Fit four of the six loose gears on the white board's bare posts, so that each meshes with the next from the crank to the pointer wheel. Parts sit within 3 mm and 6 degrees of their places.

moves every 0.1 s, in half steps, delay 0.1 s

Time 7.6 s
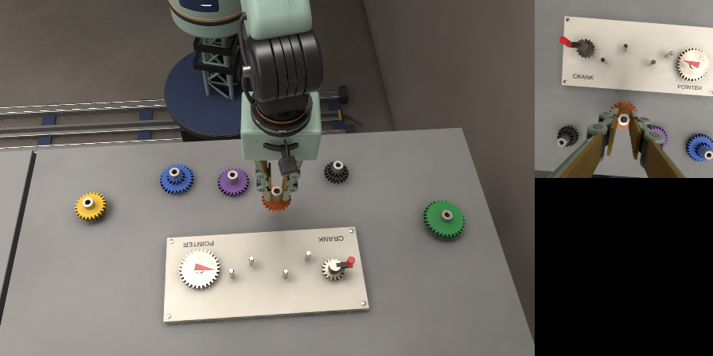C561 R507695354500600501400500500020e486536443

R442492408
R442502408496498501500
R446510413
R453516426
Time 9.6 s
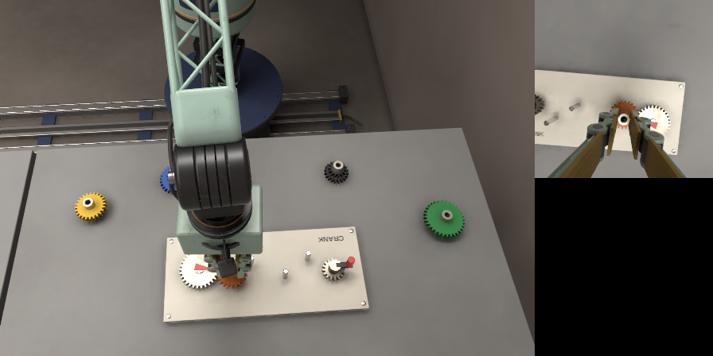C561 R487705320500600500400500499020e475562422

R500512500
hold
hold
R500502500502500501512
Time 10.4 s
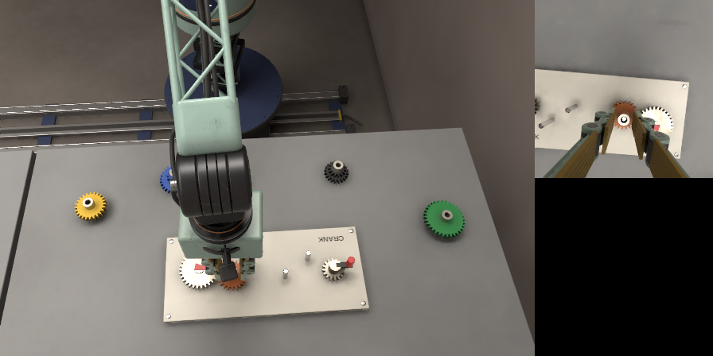C561 R487708320500600500400500499033e475564421

hold
R497480503
R488462505500504500511
R464454519500514500500
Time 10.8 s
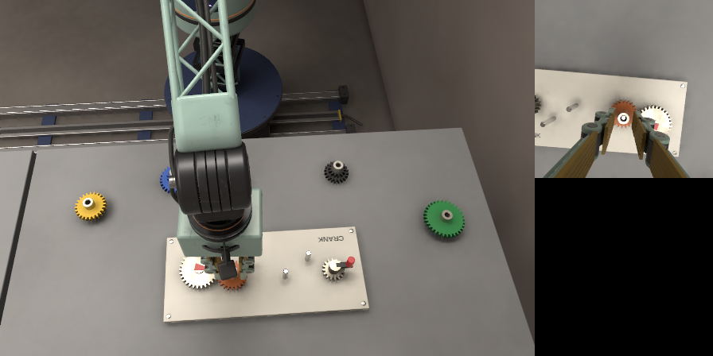C561 R486705320500600500400500499033e475563422

R437464533500524500500
R418472543501528498500
R409480548501528498500
R404490551502530501500
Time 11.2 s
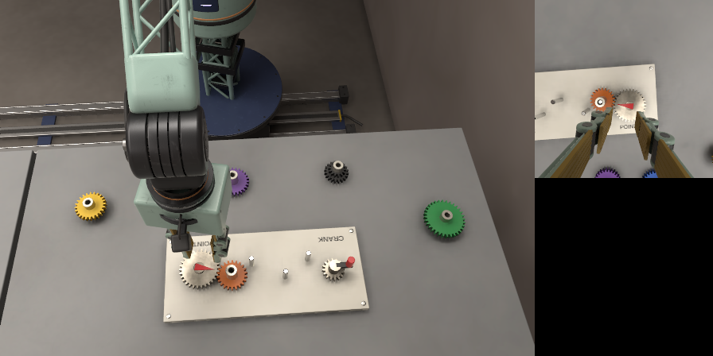C561 R471698328500600499402500517044e467552428

R403490553504530501500
R404496549504530501500
R402502549502530501500
R402504551501528502500
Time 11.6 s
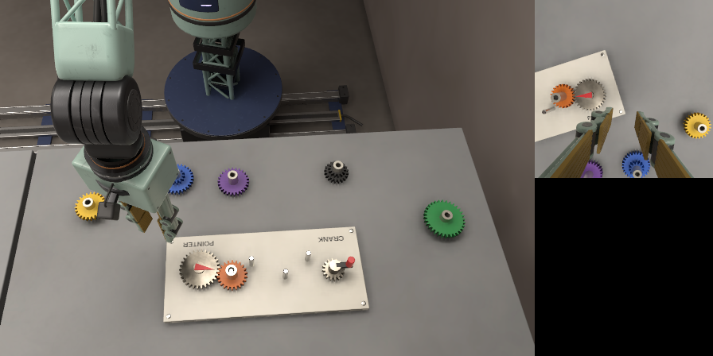C561 R450697338501600499408501540044e454543434

R403506553503528503500
R404512551504530501500
R404512549504530501500
R411514547501528502500
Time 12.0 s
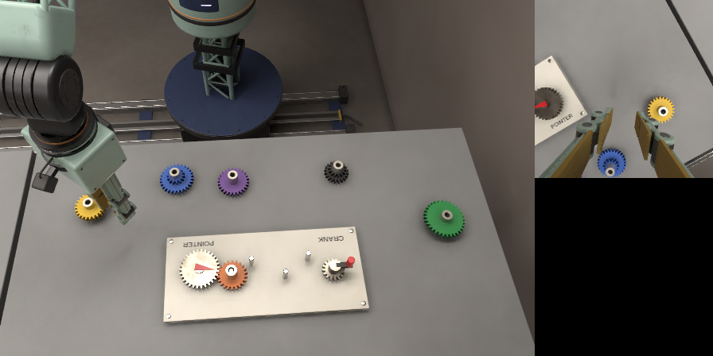C561 R428699349501600499420501560044e441538439

R423516540501526502500
R442516530503522503500
R461514521503514503500
R483508510501506502500
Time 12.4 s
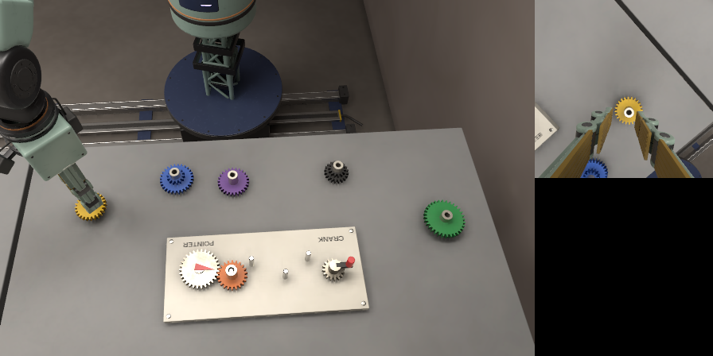C561 R412702357501600500432501573044e431537442

R495502503
hold
hold
R500514500
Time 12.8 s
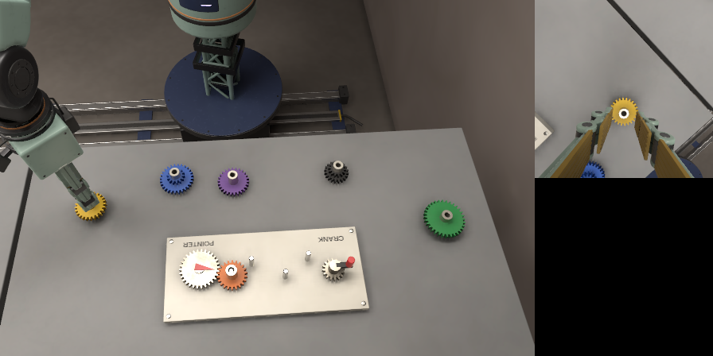C561 R411703358500600500433500574044e430537442

R500530500501500502494
R501536498
R501532498500500500488
R500522500
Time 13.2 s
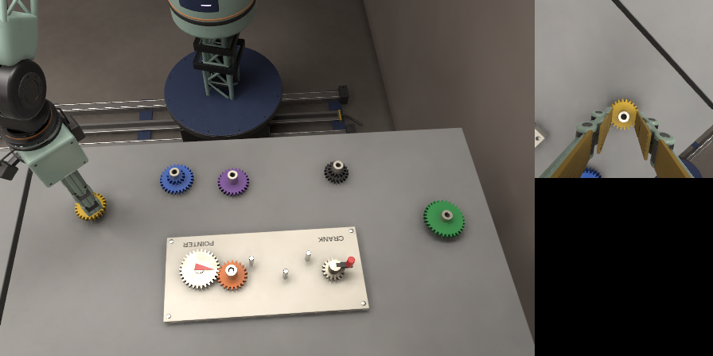C561 R411709358499600501433499574040e430540439

R500516500
hold
hold
R500500500
R500500500500500500468
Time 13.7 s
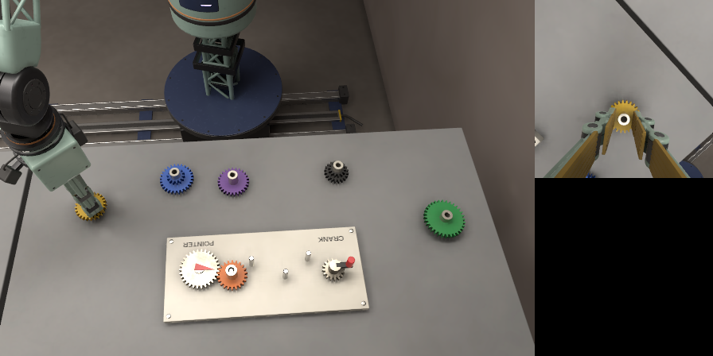C561 R411711358500600501433499574032e429542438

hold
hold
hold
hold
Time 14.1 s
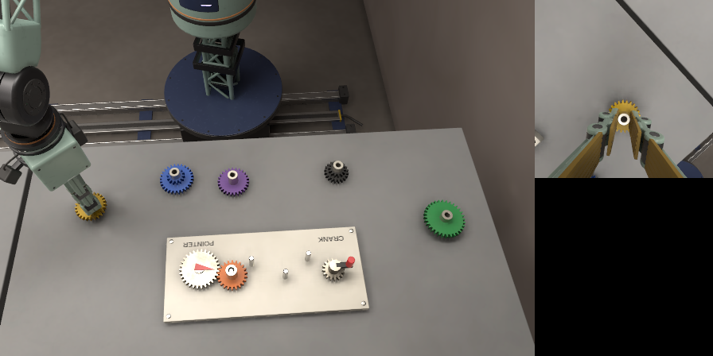C561 R411711358500600501433499574021e429542438

hold
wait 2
R504482499
R512462495
R532450488500492500500
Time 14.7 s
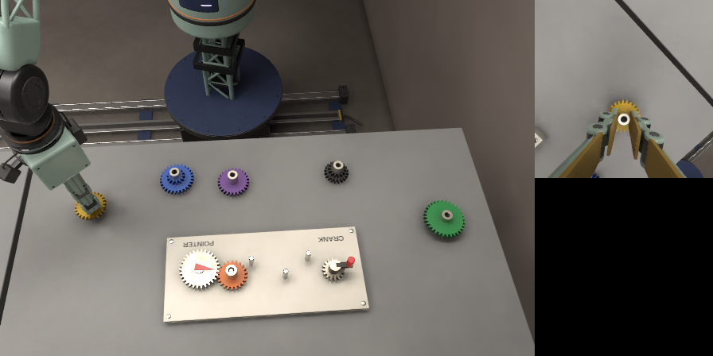C561 R412709357500600500433499574021e430541438

R556450477500486500500
R576454470502484501500
R587462467502482501500
R591474462500482500500
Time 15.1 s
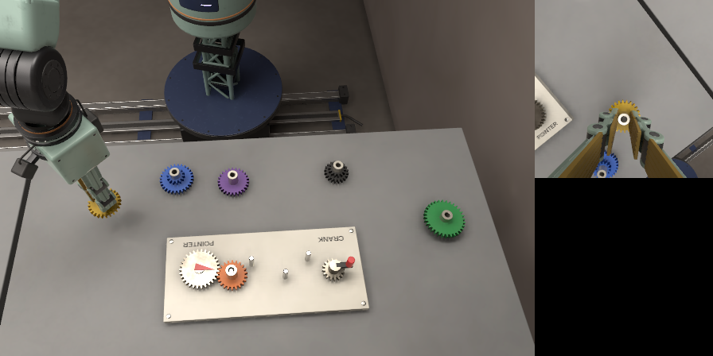C561 R425698353499600500426499567021e438536441

R595476461499482498500
R597482461499482498500
R597488463501482498500
R597494461499482498500
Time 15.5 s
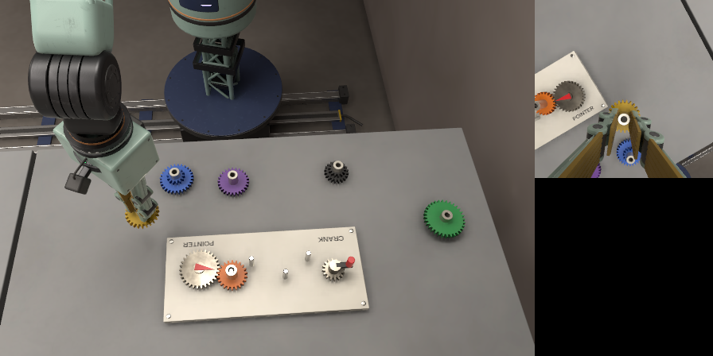C561 R446693345498600501417498556021e450537439

R597496461499484498500
R597496461499484498500
R597500461499482498500
R597506461499482498500
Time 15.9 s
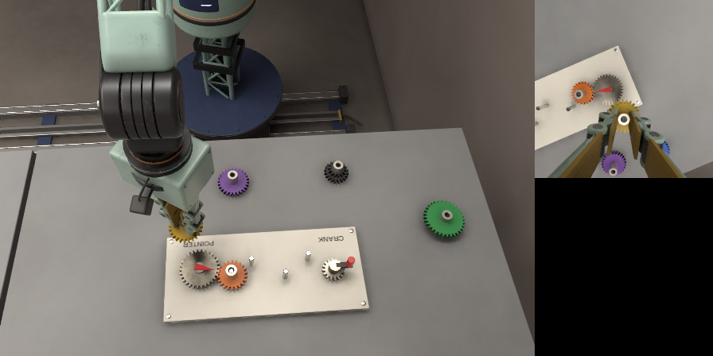C561 R468692337498600501410498544021e463542435

R595508461497482497500
R588510465497482497500
R577510469499484498500
R558512476499488498500
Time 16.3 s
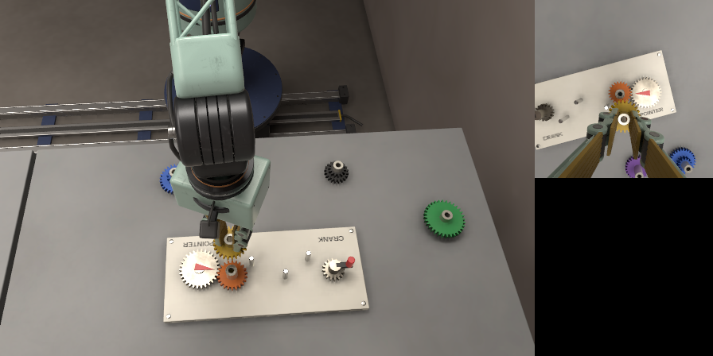C561 R489694329498600501405498531021e475549430

R539512485497492497500
R519506492497496497500
hold
hold
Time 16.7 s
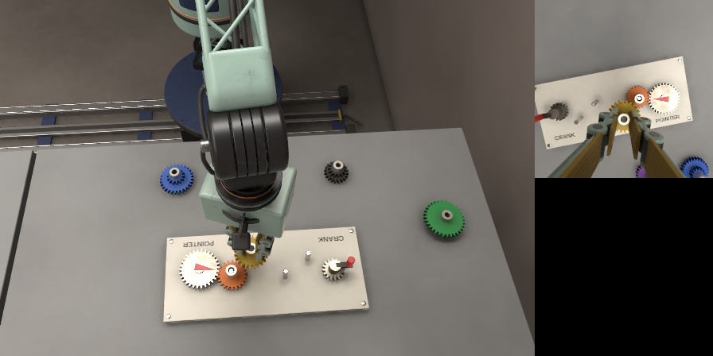C561 R496696326499600500404499526021e480554428

hold
R500506500
R498514499
R498520499
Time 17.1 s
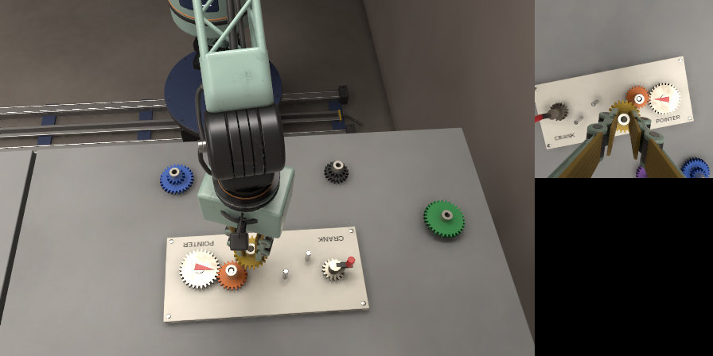C561 R496697327500600500404500526021e480554428

R500520500
R500524500
R499528502
R500528500
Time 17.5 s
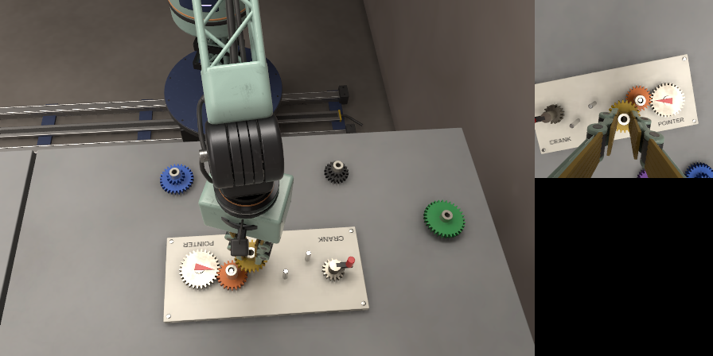C561 R496702327500600500404500526021e480556426

R500522500
R500520500
R500520500
R500512500498498499500
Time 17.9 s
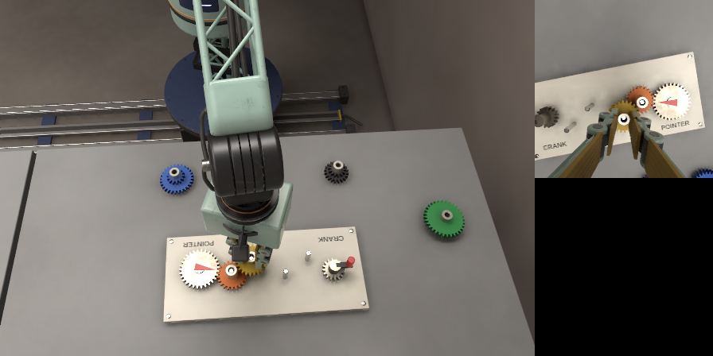C561 R496707327500600500404499527021e480559425

hold
hold
hold
R500502500502500501512
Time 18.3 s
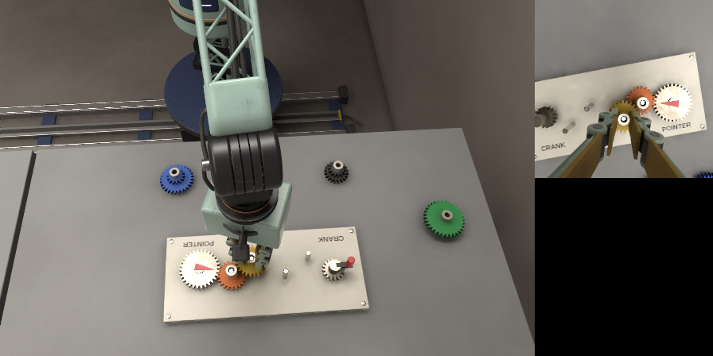C561 R496708327500600499403500526021e480559425

hold
hold
hold
hold
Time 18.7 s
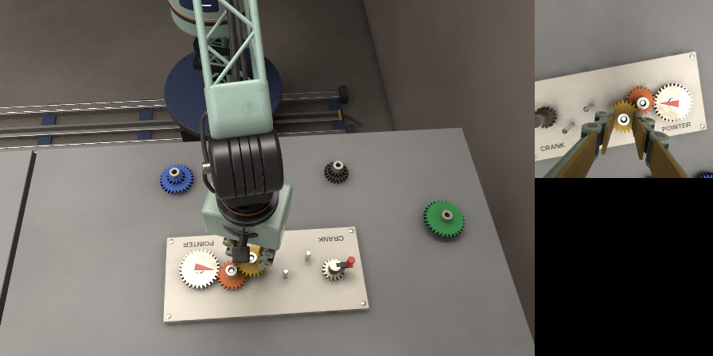C561 R496708327500600500403500526033e480560424

hold
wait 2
R498482501
R494464507500500500511
R479454525500496500500
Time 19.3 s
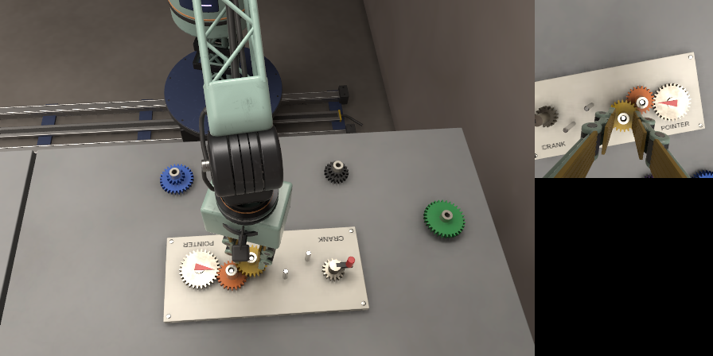C561 R496706327500600500403500526033e480559425

R463462546500492500500
R448468565501490498500
R439476573501490498500
R436488576502490501500
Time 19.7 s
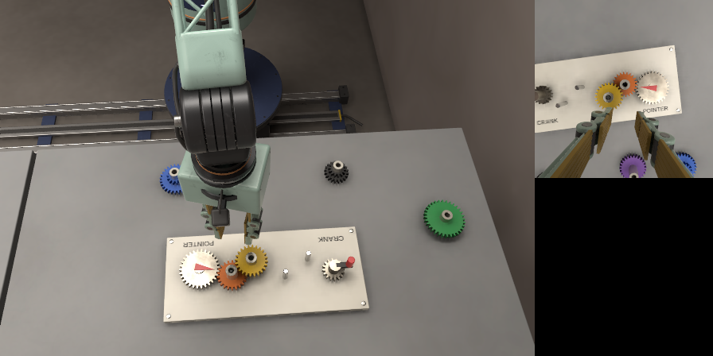C561 R486698338500600498402501520044e475546433

R438496577504490501500
R438500579504488501500
R436504578504488501500
R436508578504490501500
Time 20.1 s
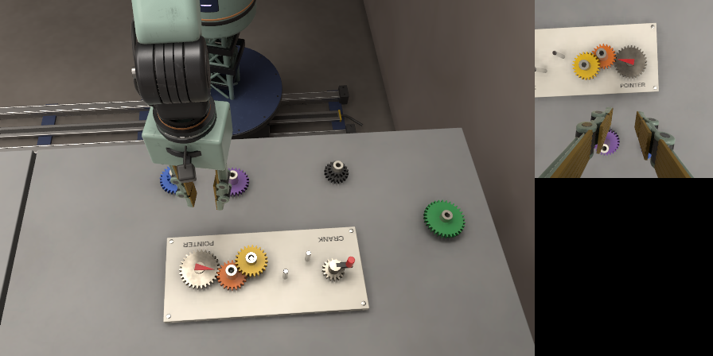C561 R472697355501600498401501511044e467533442

R436514576506490502500
R442514570505490503500
R451516561503490503500
R463516546504492501500
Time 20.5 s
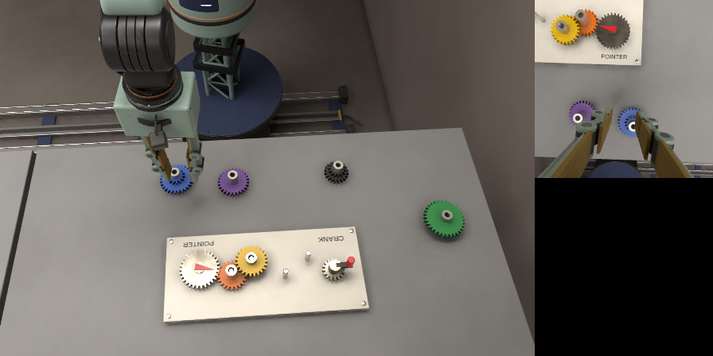C561 R459700370501600498400501503044e459526449

R475516531504496501500
R488510513
hold
hold
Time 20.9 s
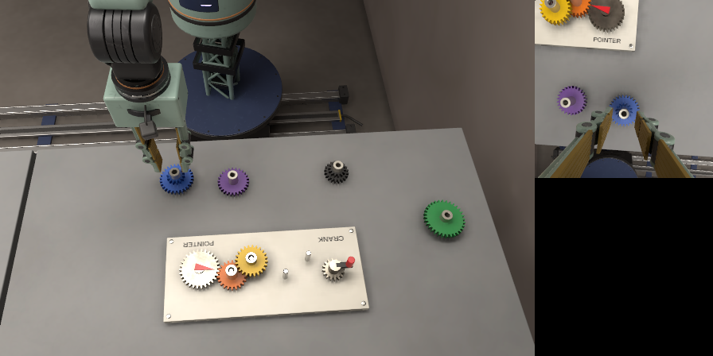C561 R454702376501600499400501500044e455525450

R500500500
R500502500
R500516500
R502530501501498502494
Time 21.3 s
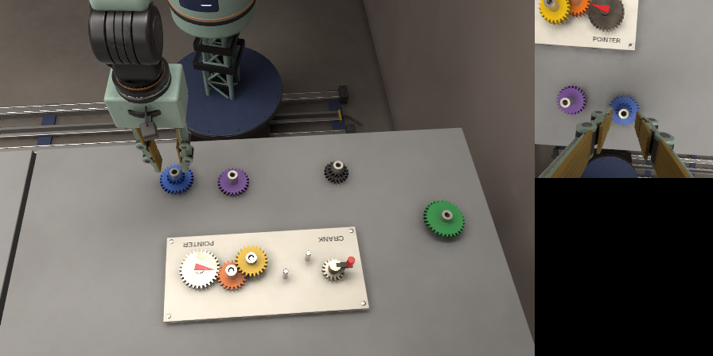C561 R454703376500600500400500500044e455525450

R502536501
R501532498500500500488
R498524499
R500516500
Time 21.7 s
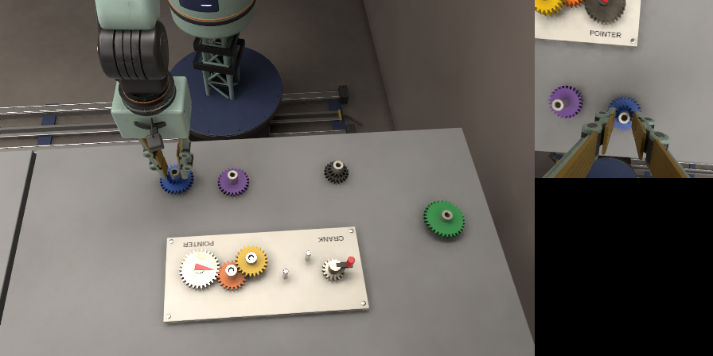C561 R454710376500600501400500500032e456530445

hold
R500500500
hold
R500500500500500500468
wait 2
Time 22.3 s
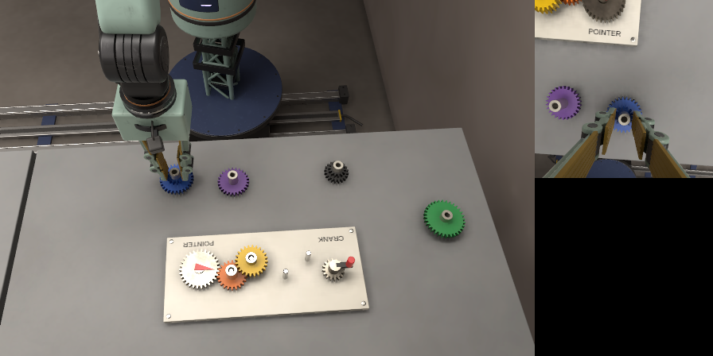C561 R454711376500600500400500500032e455531444

hold
hold
hold
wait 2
R503480497
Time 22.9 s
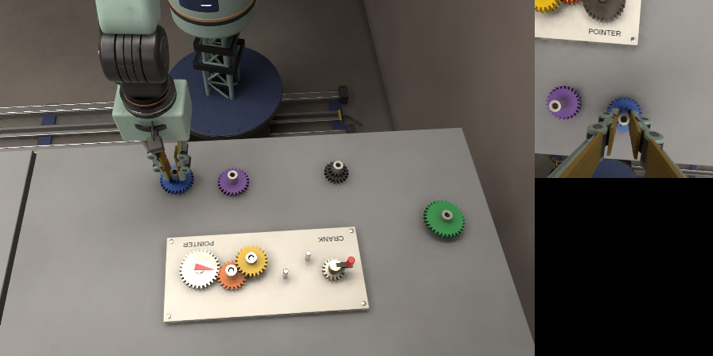C561 R454711376500600500400500500020e456531444

R511460490
R530446479
R551448464
R571452450502498501500
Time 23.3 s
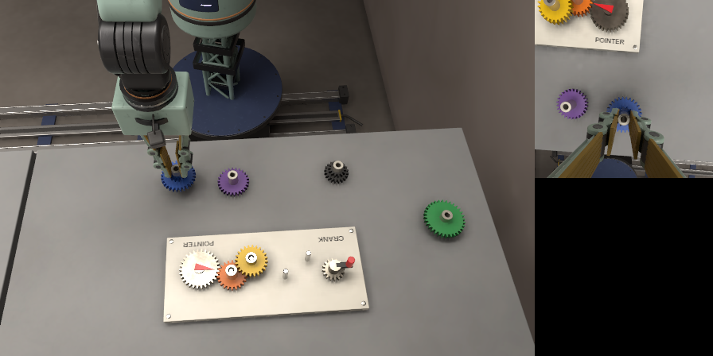C561 R457704374500600500400500500020e457527448

R581460443
R587472438500498500500
R589480437
R592488435497498497500
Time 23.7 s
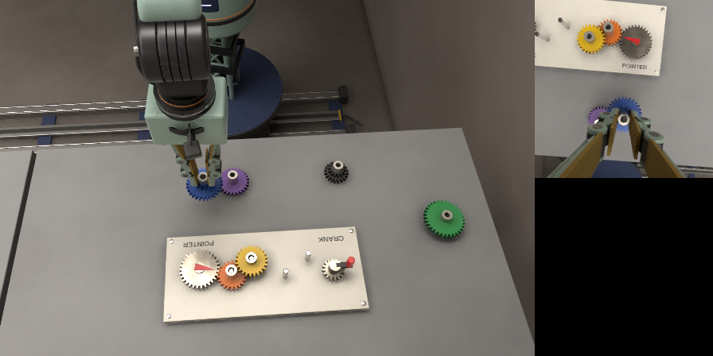C561 R474695362498600502400498499020e468529446

R592492433
R592494435497498497500
R590500435
R592504435496498499500
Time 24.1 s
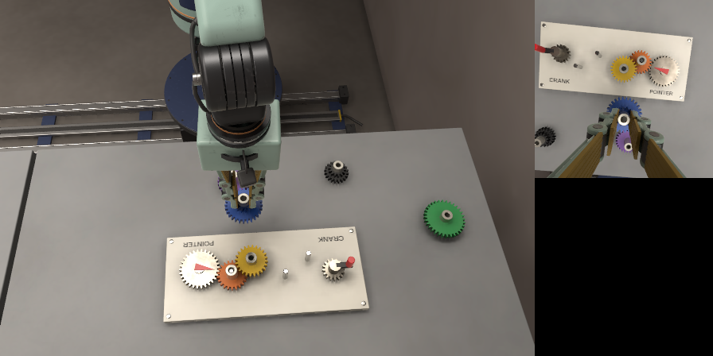C561 R495692349498600502400499498020e480537440

R590508435
R582512439497498497500
R574516447
R556516461495498497500
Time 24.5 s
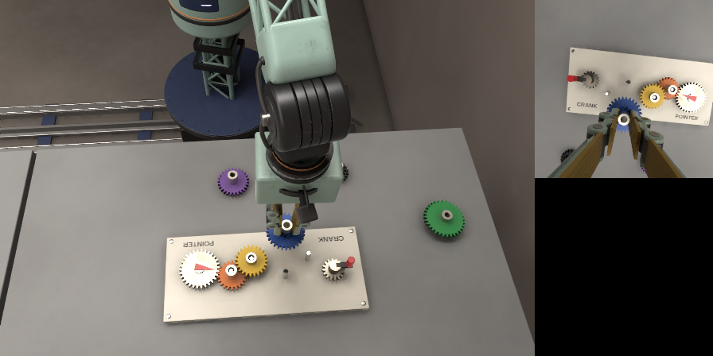C561 R515693335498600503400498496020e491550433

R536514474
R516506488
R503502495
hold
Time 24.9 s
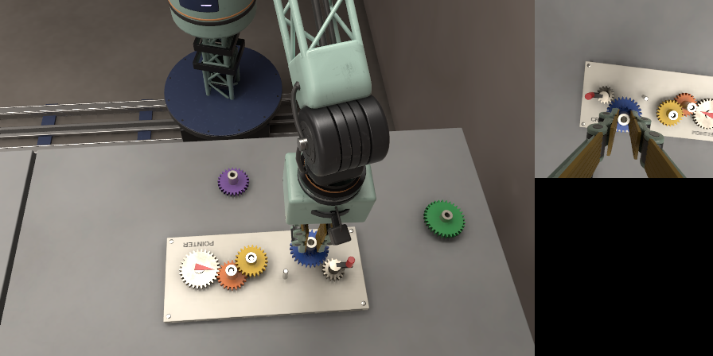C561 R524696329499600501400499496020e496557430

hold
hold
hold
R500506500
R500514500
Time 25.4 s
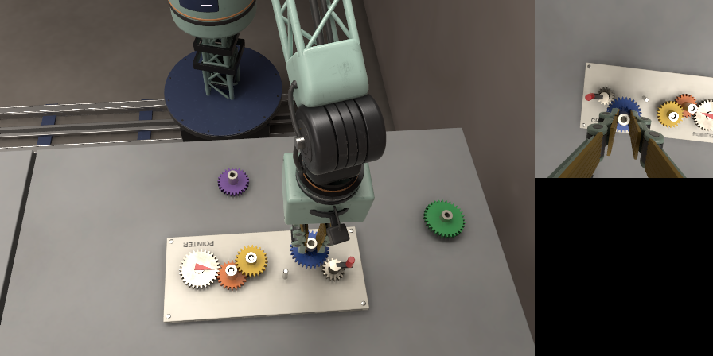C561 R524696329499600500400499496020e496557430

R500520500
R499522502
R500524500
R500528500
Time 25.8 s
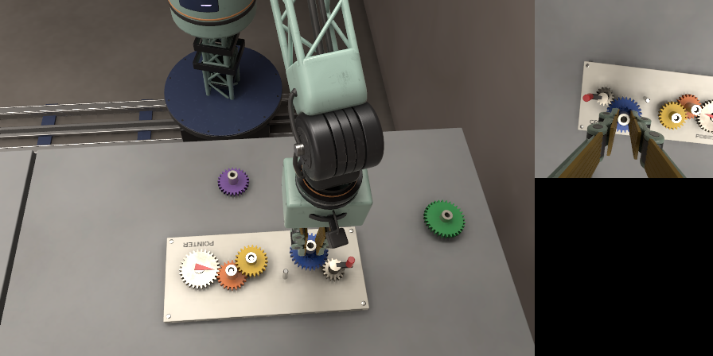C561 R524700329499600500400499496020e496559429

R500526500
R500522500
R500520500
R500520500
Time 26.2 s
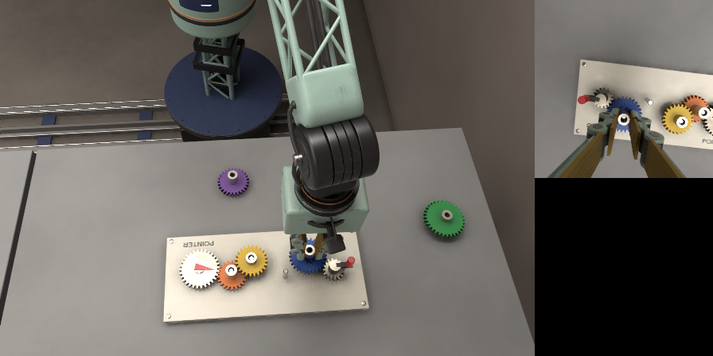C561 R524706329499600500400499496020e496561427

R500512500
hold
hold
R500502500501500498512
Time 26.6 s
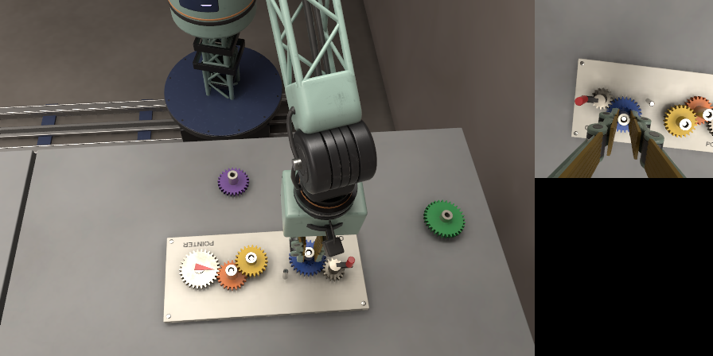C561 R524708329499600500400499496020e496563426

hold
R500502500500500500500
hold
R500500500
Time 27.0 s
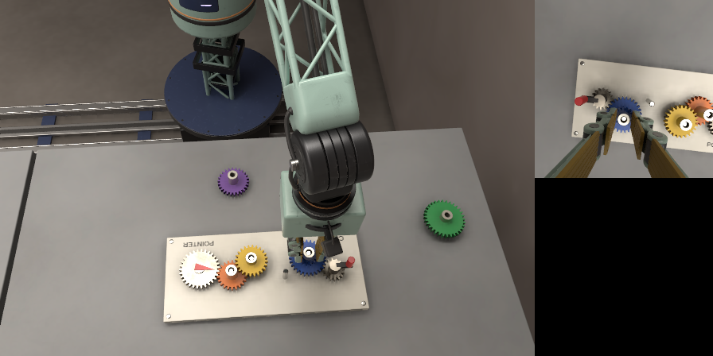C561 R524708329500600500400500496032e496563426

hold
hold
hold
R502482501
R508464502500500500511
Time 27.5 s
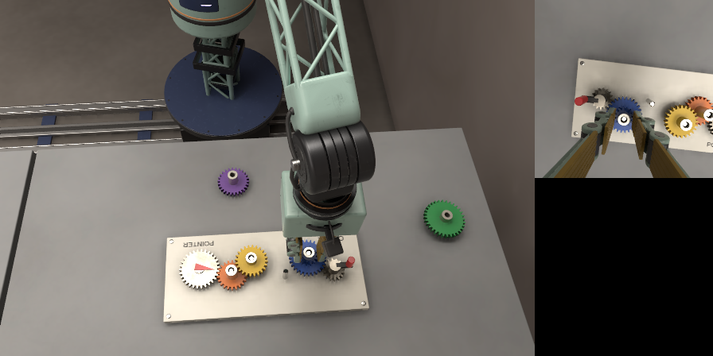C561 R524708329500600500400500496033e496563426

R533456509500498500500
R558464515
R579472521
R589478523500498500500
